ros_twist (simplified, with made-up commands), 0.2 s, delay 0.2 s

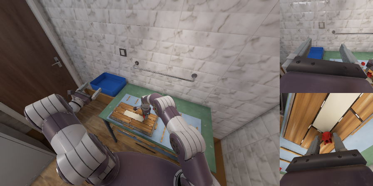R 494 60 71, 0 0 -100, 84 54 0, 45. L 443 431 400, 98 -16 7, -14 -97 -21, 94. Base. Camera 23 18 826, 70 14 -70, 19 -98 0

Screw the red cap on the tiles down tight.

right_twist: {linear: {x: 0.000, y: 0.001, z: -0.005}, angular: {x: 0.00, y: 0.00, z: 1.95}}
right_gripper: {position: 0.045}
left_twist: {linear: {x: 0.000, y: 0.000, z: 0.000}, angular: {x: 0.00, y: 0.00, z: 0.00}}
left_gripper: {position: 0.094}
cmd_vel: {linear: {x: 0.000, y: 0.000}, angular: {z: 0.00}}
